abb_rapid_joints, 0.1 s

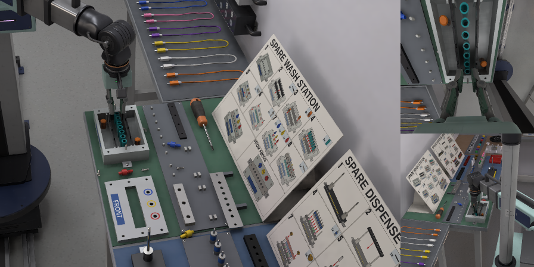R joints -44 86 66 66 0 -86 43, 472 412 66, 0 0 -100, 1 -100 0, 18. Torso joints 699. Base. Camera 1760 216 1137, -71 25 -66, 25 96 9
MoveAbsJ [-44.2,85.6,65.6,65.6,0.2,-85.6,43.4], vmax, fine, tool0;
g_MoveTo 17.5;
Set_torso [698.8];
Set_base [0.0,0.0,0.0];

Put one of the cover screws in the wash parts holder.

MoveAbsJ [-44.3,87.9,66.6,66.6,0.2,-87.9,48.1], vmax, fine, tool0;
Set_base [0.1,0.0,0.0];
